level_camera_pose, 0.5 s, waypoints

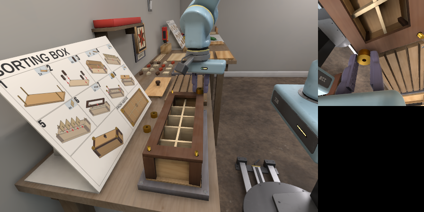R 105 209 515, 0 100 0, -91 0 42, 22. Base. Camera 297, -3 46 89, 100 7 0
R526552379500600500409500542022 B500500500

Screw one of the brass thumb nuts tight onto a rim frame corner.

R529553380500600498497502600000
